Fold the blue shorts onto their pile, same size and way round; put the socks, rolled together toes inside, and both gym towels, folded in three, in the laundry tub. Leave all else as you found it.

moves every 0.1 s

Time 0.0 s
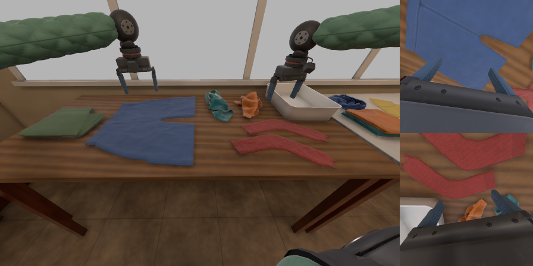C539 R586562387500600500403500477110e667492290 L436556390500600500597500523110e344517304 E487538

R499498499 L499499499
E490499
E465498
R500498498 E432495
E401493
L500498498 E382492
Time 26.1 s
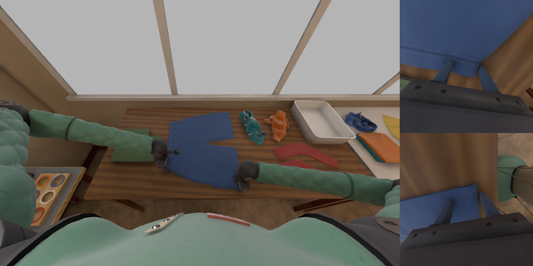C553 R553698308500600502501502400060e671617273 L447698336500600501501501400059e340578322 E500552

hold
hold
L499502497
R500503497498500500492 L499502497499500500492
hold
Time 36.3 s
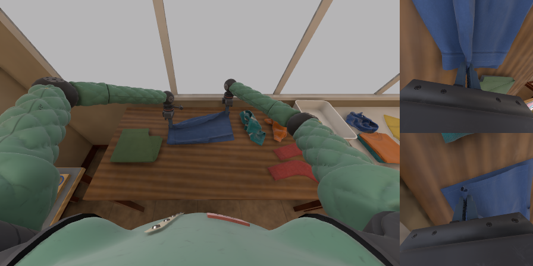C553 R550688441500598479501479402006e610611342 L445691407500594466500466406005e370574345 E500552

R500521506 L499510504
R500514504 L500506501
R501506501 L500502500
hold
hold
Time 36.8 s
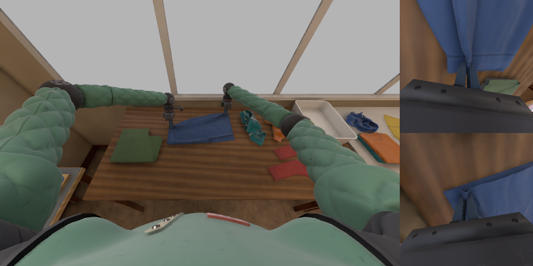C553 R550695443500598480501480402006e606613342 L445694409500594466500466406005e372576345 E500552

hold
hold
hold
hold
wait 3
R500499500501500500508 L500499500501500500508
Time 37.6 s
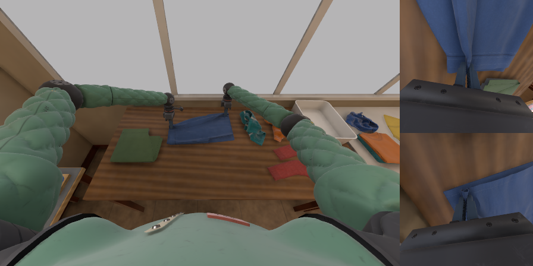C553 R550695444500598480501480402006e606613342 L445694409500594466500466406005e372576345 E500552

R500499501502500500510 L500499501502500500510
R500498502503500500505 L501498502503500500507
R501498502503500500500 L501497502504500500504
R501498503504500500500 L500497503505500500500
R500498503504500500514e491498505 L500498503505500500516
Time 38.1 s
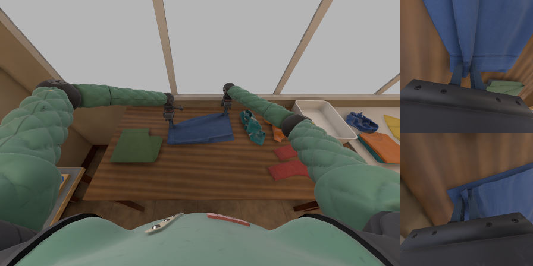C553 R550695445500599485501485401011e607613342 L445694410501596473500473404028e370575345 E500552

R500498503504500500500 L500498503505500500500e507501504
R501498503504500500521 L500498503505500500508
R501499502504500500500 L500497504505499500500
R500499502504500500503 L500497503505499500503
R500498502 L501497503504500500500
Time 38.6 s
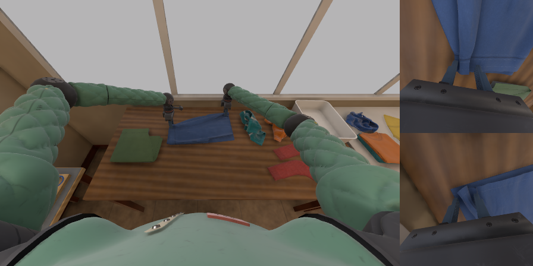C553 R550695447501600492501492400035e609612341 L445694413501598481501481402039e369573344 E500552

R500498501502500500500
L501499500501500501500
hold
L500498499
hold
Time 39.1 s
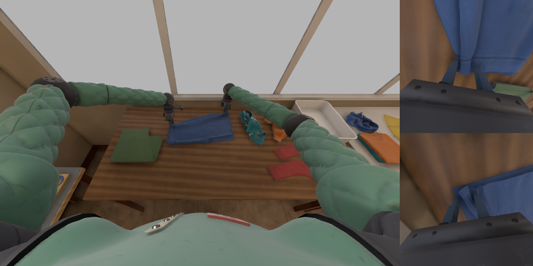C553 R550695448501600493501493400035e609612341 L445694413500598482501482402039e369573344 E500552

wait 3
R501498498 L501498498
hold
hold
R500498499
hold
R500498500501500500500 L500499500502500500500
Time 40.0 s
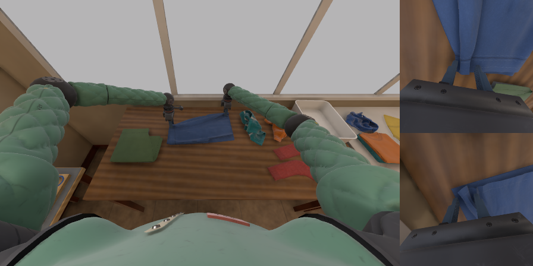C553 R550695448501600493501493400035e609612341 L445694413500598482501482402039e369573344 E500552

R500498502504500501500 L501499502504500500500
R500498504507500501500 L501499505506500500503
R500497505510500500500 L502499507509500500500
R500497507511500500500 L502500508510500500504
R500497508511500500500 L502500509511500500500
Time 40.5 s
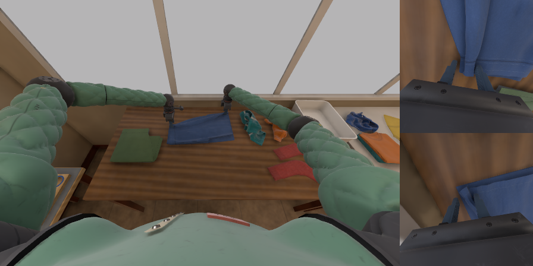C553 R549694450500600507501507400035e613613339 L446694416500600495501495400043e367572343 E500552

R499498509511500500500 L501499511511500500500e505501503
R499498509511500500500 L501499512510500500500
R500498510510500500500 L502498514507500500500
R500496511509500500500 L502498515
R499497511508500500500 L501498516
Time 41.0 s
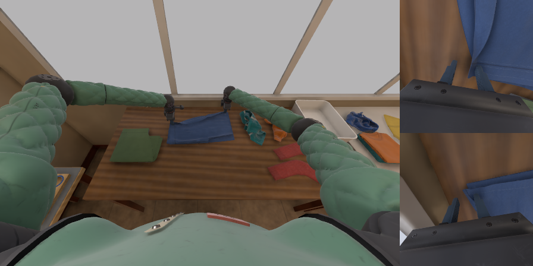C553 R549693456500597525501525403035e616614337 L446694424500600509501509400043e368571344 E500552

R499497511507500500500 L502498516
R499495508505500500505 L503495513500500500506
R500490503502500500500 L504491506
R500485498499500500507 L504487501501500500503
R499482494497500500500e493492508 L504484498e508496505
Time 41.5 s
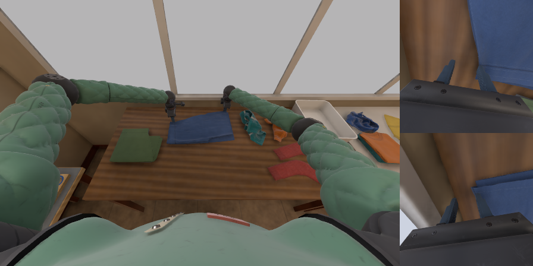C553 R549690460500595531501531405042e617613337 L448691429500600509501509400051e371570345 E500552

R499481493497500500500 L503482498
R500482493497500500500 L502482498
R501482493497500500504 L503483497500500500504
R500481494497500500500 L503482498
R500481493 L503482498
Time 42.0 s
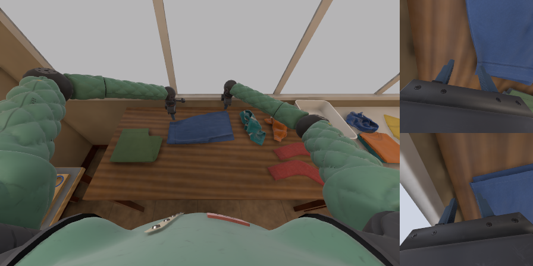C553 R548681457500597526501526403046e620609338 L449683429500600509501509400055e369565346 E500552

R500482492498500500500 L503483496
R500482492498500500504 L503483495499500500504
R500482493498500500500 L503483496e505496503
R500484493498500500500 L503484497500500500500e506496504
R500487495 L502488497
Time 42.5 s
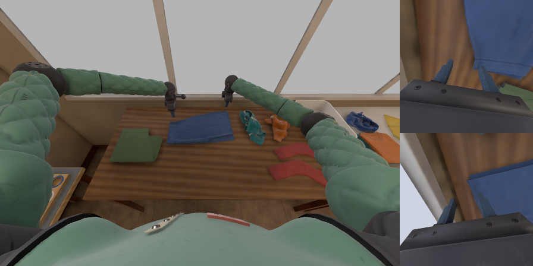C553 R548672453500597522501522403050e623606338 L451674428500600509501509400059e367560345 E500552

R501492496499500500500 L501493497
R500495498
hold
hold
hold
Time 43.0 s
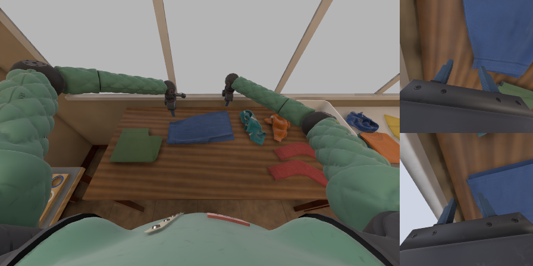C553 R548670453500598521501521402050e623605338 L451673427500600509501509400059e367559345 E500552

R497499497499496500500 L504498495500497500500
R493499495499492499504 L508498491500492500503
R489499494498488499500 L513499487499488500500
R486499493497485499500 L517499484499485499500
R486500492497484498500 L518499484499484499500e513506507
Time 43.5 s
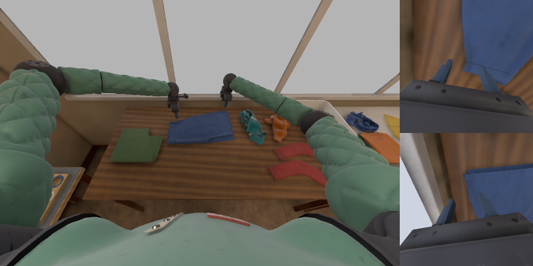C553 R543671451498598518520518404054e621605339 L457673422499600508520508402062e368560346 E500552

R486500492498484498504 L518499484499484499500e516505509
R486500492498483499500 L518499484499483499500
R486500493497483499500 L517500485499483499500
R486501493497484498500 L517500485499484500503
R486500493498484498504e483497510 L517500485498484500500
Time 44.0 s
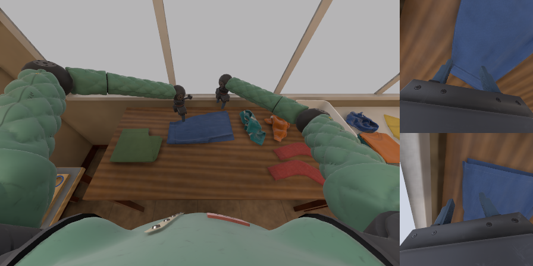C553 R536672447497599512549512414062e618604341 L466674414498600505549506413062e372561348 E500552

R488501493498484498500 L517500486498484499500
R488501493497483498500 L517500486499483499500
R487502493497483498500 L516500486499483499500
R487501494497484499505 L516500487499484499500e513507506
R488501494497484499500 L515500488499484499500
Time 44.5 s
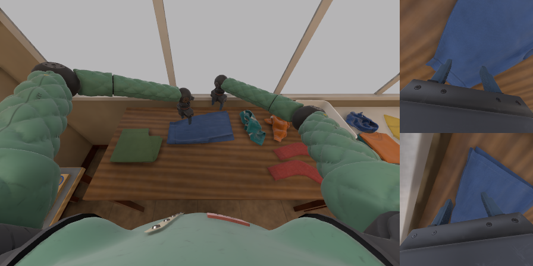C553 R529674444497600506573506432067e614603344 L475675408499600503573502432065e376563350 E500552

R489502494497483498500 L516500488499483499504
R489501494498484498500 L515500488499484499500
R489502494498484498503 L516501488499484499500
R488502494498483499500 L518501488499483500500
R485504493498483499500 L521502487499483500500e518510507
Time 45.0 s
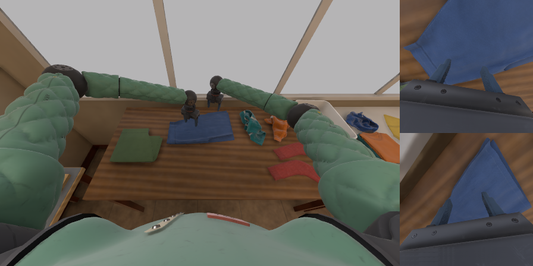C553 R523676441499600501591501458070e609602347 L484676402500600500590501457069e380566351 E500552

R482507492499484499500 L526505484500484500500e521510508
R479509492500484500500 L530508483500484500500e526515509
R478512492500483500500 L532512482500483500500e529519509
R479514492500483500500 L531514483500483500500e527520507
R478516492500483500500 L531517484500483499500e527522506
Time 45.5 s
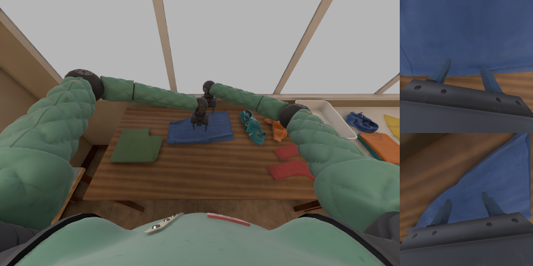C553 R512683438499600500599501487070e602604349 L500682394500600500599500487069e391572355 E500552

R481515494500484500500 L527516488500484500500
R485512495500488500500 L521514490500488500500
R491508497500492500500 L515510494500491500500
R496503498500495500500 L507505497
hold
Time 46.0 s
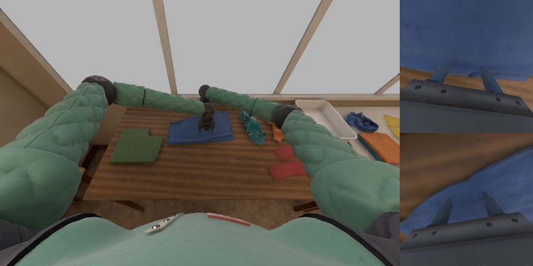C553 R506689436500600500600500505070e596606349 L508688391500600500600500504069e399578357 E500552

hold
hold
hold
R500501499 L500501498
R499504499 L500504498
R499507499 L500507497
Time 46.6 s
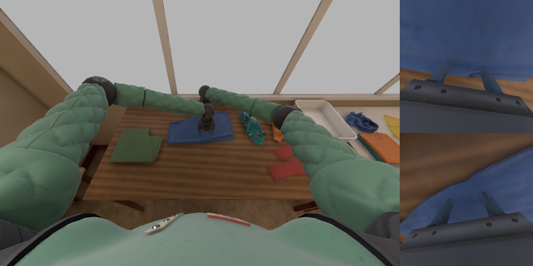C553 R506690436500600500600500504070e596607349 L508690390500600500600500504069e399579357 E500552

R500508499 L499508497
R500509499 L499509497
R500509499 L500509497
R500510499 L500510496e507509500
R501509499e487504502 L500510497e507508500
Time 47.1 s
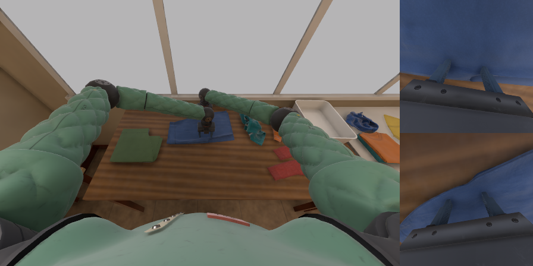C553 R506696436500600500600500504070e594609349 L508695389500600500600500504069e400582356 E500552

R500507499 L500507498
R500504500 L500505498
hold
hold
hold
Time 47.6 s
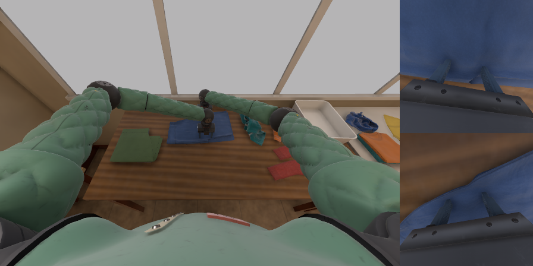C553 R506697437500600500600500504070e593609349 L508697389500600500600500504069e401583357 E500552

R500501499500500500493 L499500498500500500492
hold
R500501499501500500493
L500500499
hold
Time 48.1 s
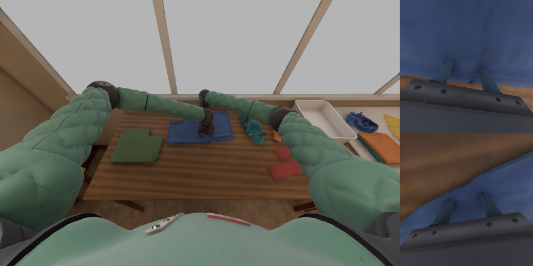C553 R506697437500600500600500504063e593609349 L508697389500600500600500504062e401583357 E500552

hold
R500501499500500500492 L499500499500500500493
hold
hold
R500501498
R500501498500500500493 L500500499500500500493
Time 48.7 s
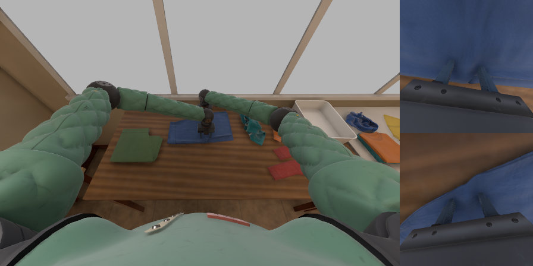C553 R506697437500600500600500504056e593609349 L508697389500600500600500504055e401583357 E500552

hold
R500501498500500500492 L500500498500500500493
hold
R500501498500500500493 L499500499500500500492
hold
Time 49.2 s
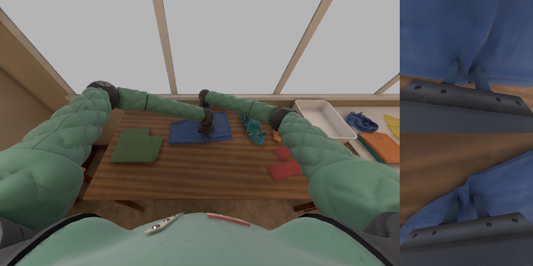C553 R506697437500600500600500504035e593609349 L508697389500600500600500504034e401583357 E500552

R500501499500500500493 L500500499500500500493
hold
hold
R500501498500500500492 L499500499500500500492
hold
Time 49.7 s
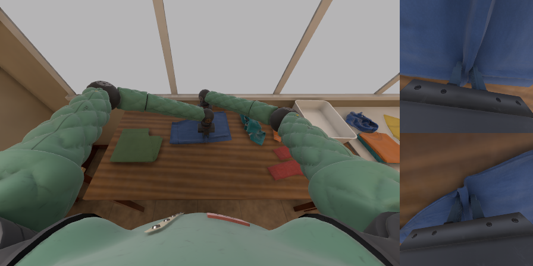C553 R506697437500600500600500504021e593609349 L508697389500600500600500504021e401583357 E500552

R500501499500500500492 L500500498500500500492
hold
hold
R500501498500500500494 L500501499500500500492
hold
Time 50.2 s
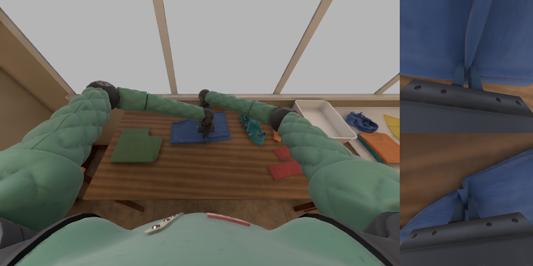C553 R506697437500600500600500504009e593609349 L508697390500600500600500504010e401583357 E500552

hold
R500501499500500500495 L500501498500500500495
R500501499500500500495 L500501498500500500495
L500502498500500500495
L500502498499500500495
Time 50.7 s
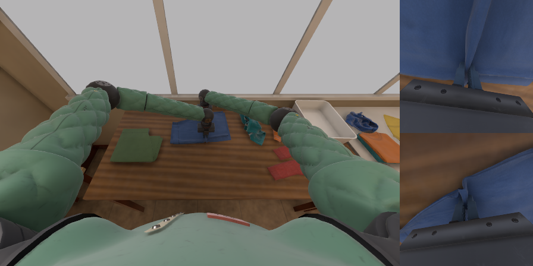C553 R506697437500600500600500504007e593609349 L508697390500600501600500504009e400583357 E500552

L500503498499500500495
hold
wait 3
R501496499 L500497498
R501490499 L500491498
R500482499 L500485498
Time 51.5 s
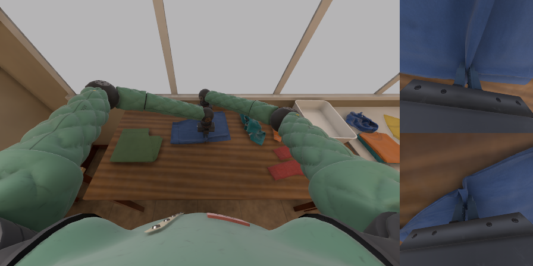C553 R506696437500600500600500504007e594609349 L508695389501600500600499504007e400583356 E500552

R500476498 L500479497e502490503
R500475498 L501475496
R500474498 L500474497
R499474499 L500475498
R499474499 L499476498
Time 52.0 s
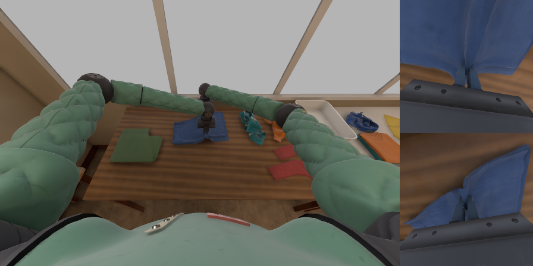C553 R506684436500600500600500504007e598604350 L508684389500600500600500504007e397576357 E500552

R500475499 L500476498
R500475500 L500476499
R500480500 L500481498e502492502
R499485499 L500486498
R499492499
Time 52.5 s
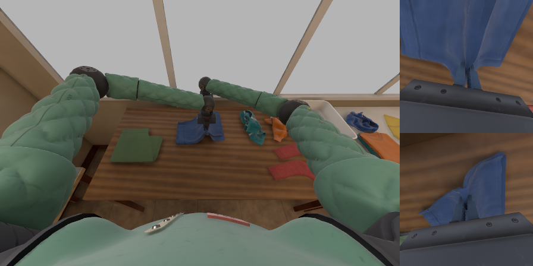C553 R506674436500600500600500504007e600600351 L508674388500600500600500504007e395569357 E500552

hold
R500498499 L500499498
hold
hold
hold
R499491499e492496504 L500491498
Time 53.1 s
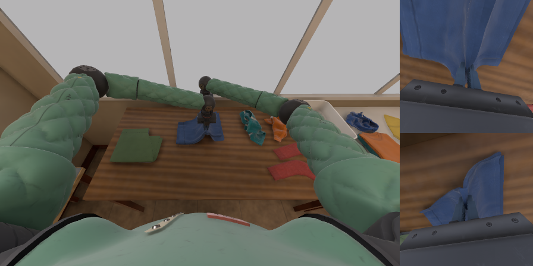C553 R506673436500600500600500504007e600600351 L508673388500600500600500504007e395569357 E500552

R498482498500501500500 L499482497500501500500
R498472498 L498472496
R497466497500501500500 L497468495500501500500
R497462497500502500500 L496464496500501500500e495484500
R498463496 L494465495500502500500e496483500
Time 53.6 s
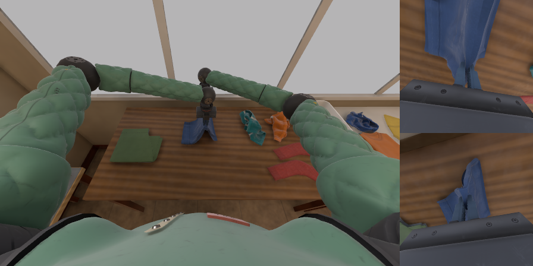C553 R505658434500600500600500502007e602594352 L507658387500600500600500502007e392562357 E500552

R498464496500502500500 L493465495
R498463496500502500500 L492464496500502500500
R497465496500505500500 L491465496500505500500
R497465496500507500500 L490466495499507500500
R497465496501508500500e494487506 L487467495499508500500e489483496
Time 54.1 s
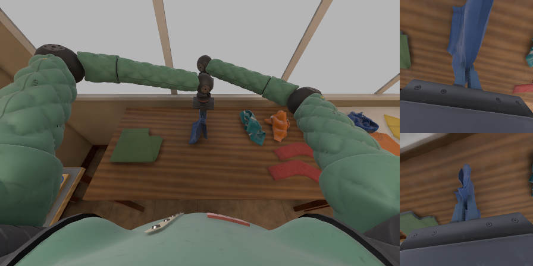C553 R504641433500600500600500494007e604587354 L502641385500600500600500494007e385552355 E500552

R498466496501509500500e496486505 L484468495500508501500
R498468495500509500500 L482469495500509501500
R498471493500510500500 L480473495500510500500
R498476494500512500500 L478477497500512500500
R498481494500514500500 L477483499500513500500
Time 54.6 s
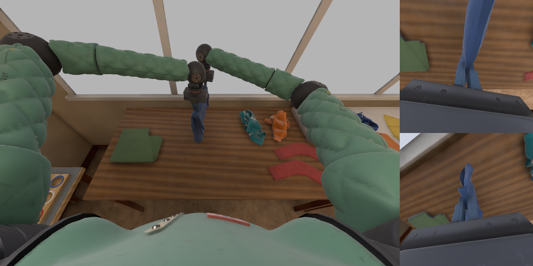C553 R503628430500600500597500476007e606582355 L492627384500600501597500475007e375543350 E500552

R499485493500515500500 L477486500499515500500
R499488492500515500500 L476488500499515500500
R499489491500516500500 L475489500500515500500e482497489
R499490490500516500500 L475491500500515501500
R499493489500515500500 L476494500500515501500
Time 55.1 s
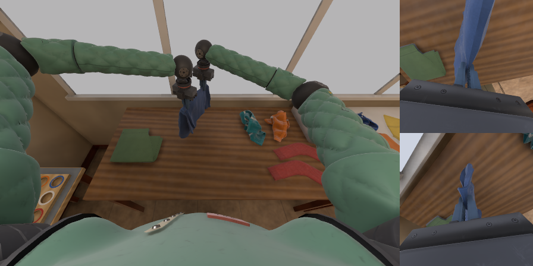C553 R502623426499600500586501450007e607582355 L479623385500600500586500450007e364540343 E500552

R499496489500515500500 L477496501500515500500
R499498489500515500500 L478497503500515500500
R499498489500515500500 L478498504500515500500
R498499488500515500500 L479499504500514501500e490502493
R498498487500515500500 L479498504500514501500e493500494
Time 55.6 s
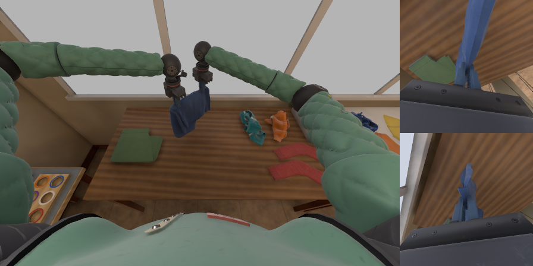C553 R501623420499600500570501428007e608584354 L467623387500600500570500428006e355541336 E500552

R498498486500515500500e496504501 L481498505500515501500
R498499486500515499500 L482498506500515500500
R497498487500515499500 L482497506500515500500
R496499486500515500500 L482498506500515500500
R495498485500515500500 L483498507500515501500
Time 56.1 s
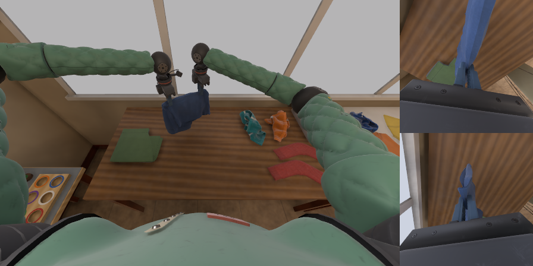C553 R499622413500600500548500412007e609586353 L457622391501600500547500412006e349540331 E500552

R495499485500515500500 L483498508500515501500
R494499485500515500500 L483498508500515500500
R493499485500515500500 L484498508500514500500
R492498486500515500500 L485498509500515501500e501501501
R491498486500515500500e493496504 L485498510500515501500
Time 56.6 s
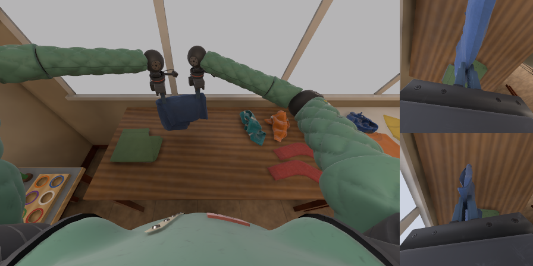C553 R494622406500600500522500402007e607590352 L448622396500600500521500402006e345541327 E500552

R489499486500515500500e492488507 L484498511501515500500
R489498487500514500500e491492506 L485498510501514500500
R490498489500512500500 L488497508500512501500
R494499493500509499500 L492498505500508501500
R498499496 L497498502500504500500
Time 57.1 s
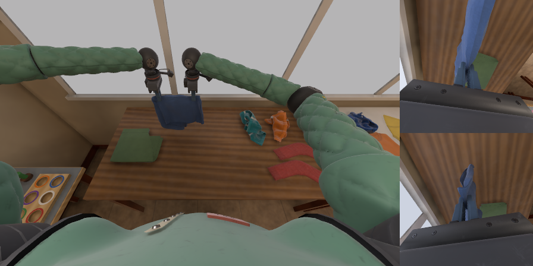C553 R489622402500600501501501400007e605587354 L442622401500600500501500400006e343541325 E500552

R501499498500501500500
hold
hold
hold
hold
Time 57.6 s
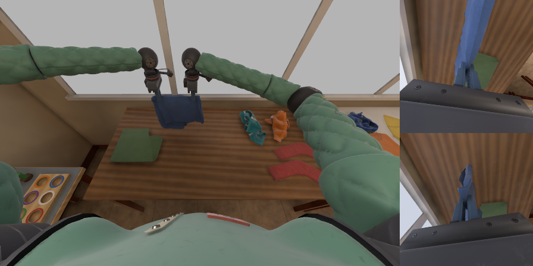C553 R489622401500600501501501400007e605587354 L441622401501600500500500400006e342541325 E500552

hold
hold
hold
B500503500
B500509500
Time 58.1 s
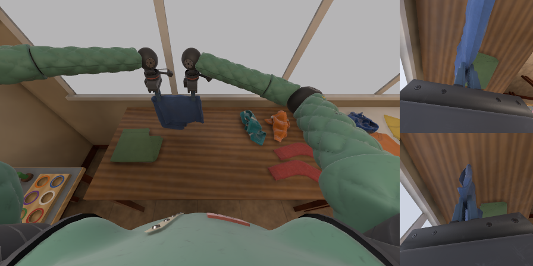C553 R489622401500600501501501400007e605587354 L441622401501600500500500400006e342541325 E500552

B500517500
B500526499
B500533499
B500539500
B500545500
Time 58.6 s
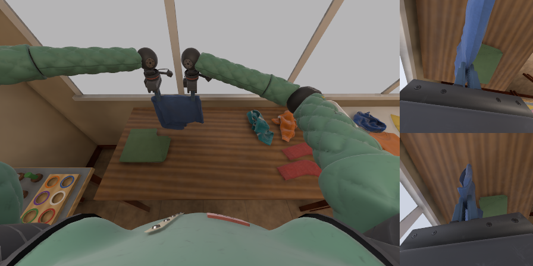C553 R489622401500600501501501400007e606587354 L441622401501600500501500400006e344541325 E500552

B500549499
B500552499
B500553500
B500553500
B500552500
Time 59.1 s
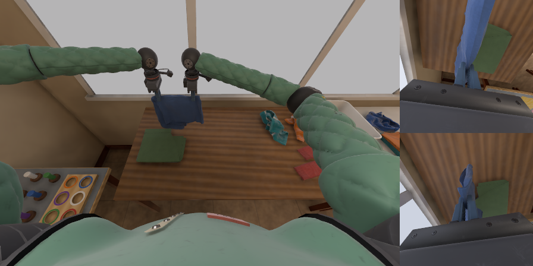C553 R489622401500600501501501400007e608587354 L441622401501600500500500400006e345541325 E500552

B500549500
B500544500
B500539500
B500533500
B500525500
